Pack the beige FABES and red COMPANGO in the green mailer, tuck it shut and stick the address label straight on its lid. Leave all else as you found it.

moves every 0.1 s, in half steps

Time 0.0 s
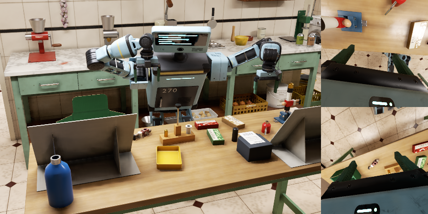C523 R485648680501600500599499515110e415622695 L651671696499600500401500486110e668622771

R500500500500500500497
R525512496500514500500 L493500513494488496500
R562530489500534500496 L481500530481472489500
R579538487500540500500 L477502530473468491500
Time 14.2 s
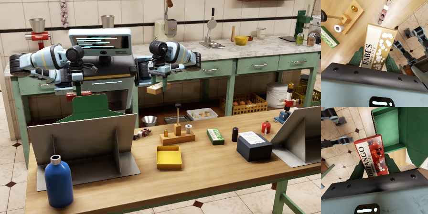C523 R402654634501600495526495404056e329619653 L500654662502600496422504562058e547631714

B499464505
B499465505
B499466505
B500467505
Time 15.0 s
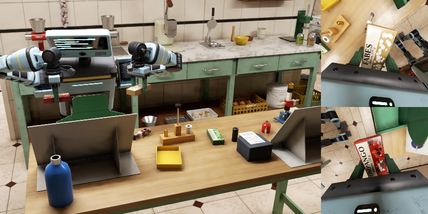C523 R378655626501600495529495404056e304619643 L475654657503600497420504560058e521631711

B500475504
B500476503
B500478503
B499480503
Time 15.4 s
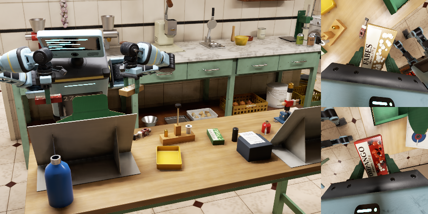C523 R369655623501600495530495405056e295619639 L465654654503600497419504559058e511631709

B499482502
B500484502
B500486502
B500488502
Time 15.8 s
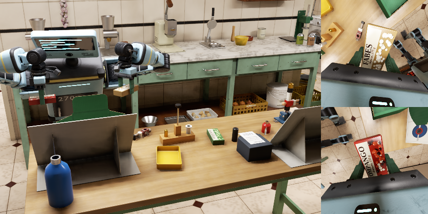C523 R363655621502600495531495405056e289619637 L459654653503600497419504558058e504631708

B500490501
B500492501
B500494501
hold
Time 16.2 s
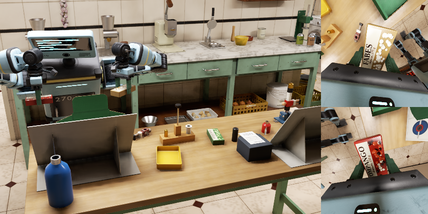C523 R360655620502600495531495405056e286619635 L456654652503600497419504558058e501631708

B500499500
hold
hold
hold
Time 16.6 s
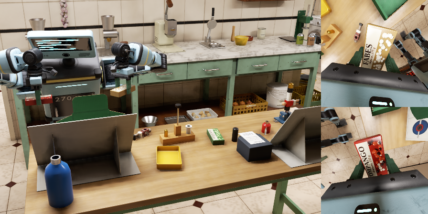C523 R360655620501600495531495405056e285619635 L456654652503600497419504558058e501631708

R488498515500502500500 L465504480500520500500
R476496528500504500500 L430510459499542498500
R479498520 L412514450501550497500e451478439
L413516452499548498500e448474446
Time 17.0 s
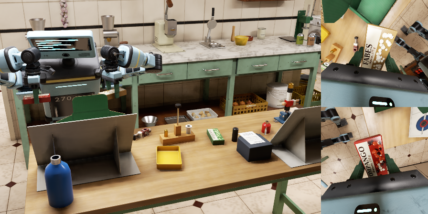C523 R356654623501600495529495405056e282619637 L441657644503600497439504579058e494629698

R501498502 L419520451497544499500e449490443
L426526450498538501500e448504441
L431532452500530500500e451510447
L435538452499524498500e450514449
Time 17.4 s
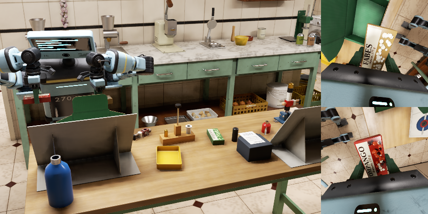C523 R356654623501600495529495405056e282619636 L425663634502600496462505592058e483628686

L439544450500520500500e448518450
L443546455500514500500e454522458
L466530472498508501500e472512476
L488510490
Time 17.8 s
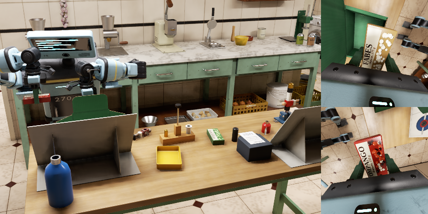C523 R356654623501600495529495405056e282619637 L416671626502600495471505596058e473632677

hold
hold
L508528471
L514558444
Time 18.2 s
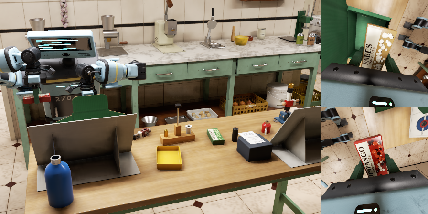C523 R356654624501600495529495405056e282619636 L417675622501600495471505596058e473633676

L514576444
L511578459
L506584477e500538491
L502586490
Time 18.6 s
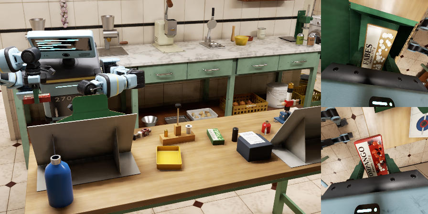C523 R356654623501600495529495405056e282619636 L419693614501600495471505596058e471643673

L499578498
L500568500
L501552502
L501538502
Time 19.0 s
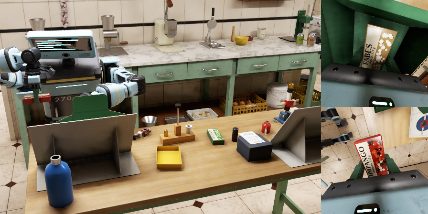C523 R356654623501600495529495405056e282619637 L419707614501600495471505595058e472651672

L500520500
L500506500
L500502500499500498500
hold
L500502500500500500513
